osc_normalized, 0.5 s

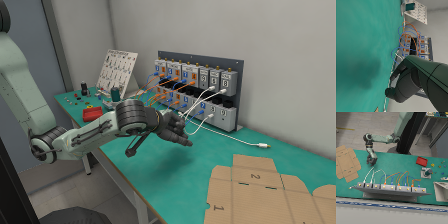R 615 -115 824, 78 -5 -63, 4 100 -3, 14, tips 19 33 149, 21 79 150, 8 53 89, -13 49 80. Base. Camera 448 -681 1194, 17 90 -41, 98 -21 -5

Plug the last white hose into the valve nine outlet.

[0.453, -0.516, -0.073, 0.089, -0.011, -0.268, 0.75, 0.000, 0.000, 0.000, 0.000, 0.000, 0.000, 0.000, 0.000, 0.000, 0.000, 0.000, 0.000, 0.000, 0.000, 0.000]
